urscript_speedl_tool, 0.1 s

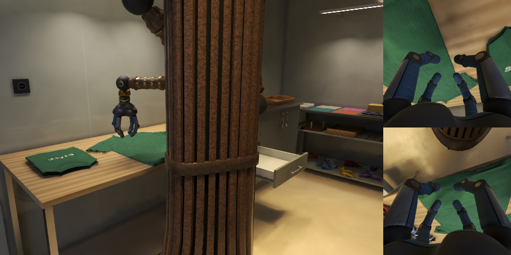R -9 371 1537, -3 100 8, -95 -5 31, 53, tips 0 -37 179, 36 0 179, 0 36 179, -36 0 179. L -372 371 1489, -3 100 6, -32 5 -95, 55, tips 0 37 179, 37 0 179, 0 -38 178, -37 0 178. Base. Camera 1319, 0 22 98, 100 0 0

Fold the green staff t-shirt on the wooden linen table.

speedl(in_tool([0.013, 0.014, 0.005, 0.00, 0.00, 0.00]), a=5) # right
rq_move(186) # right
set_thumb([0.000, 0.000, 0.000]) # right
set_index([0.000, 0.000, 0.000]) # right
set_middle([0.000, 0.000, 0.000]) # right
set_ring([0.000, 0.000, 0.000]) # right
speedl(in_tool([-0.020, 0.002, 0.008, 0.00, 0.00, 0.00]), a=5) # left
rq_move(183) # left
set_thumb([0.000, 0.000, 0.000]) # left
set_index([0.000, 0.000, 0.000]) # left
set_middle([0.000, 0.000, 0.000]) # left
set_ring([0.000, 0.000, 0.000]) # left
set_base([0.000, 0.000, 0.00])
